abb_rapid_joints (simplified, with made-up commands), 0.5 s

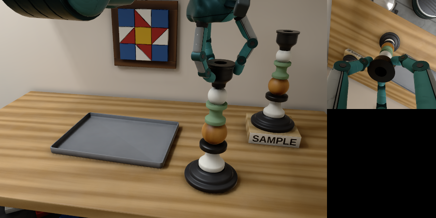R joints 3 55 55 -48 -93 -107, 666 -137 1099, 10 -15 -98, -9 98 -16, 44, tips 0 -30 152, 27 16 151, -25 15 152. Torso joints 792. Base. Camera 129 -210 1249, 87 30 -40, 33 -94 1
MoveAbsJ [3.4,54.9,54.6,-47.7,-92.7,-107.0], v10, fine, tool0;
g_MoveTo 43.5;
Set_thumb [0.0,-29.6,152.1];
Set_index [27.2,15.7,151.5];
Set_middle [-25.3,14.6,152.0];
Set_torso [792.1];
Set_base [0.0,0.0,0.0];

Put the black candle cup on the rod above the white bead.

MoveAbsJ [2.6,66.0,29.7,-50.1,-96.4,-85.6], v200, fine, tool0;
g_MoveTo 28.5;
Set_thumb [0.0,-18.9,148.5];
Set_index [13.5,7.9,146.2];
Set_middle [-11.8,6.5,146.7];
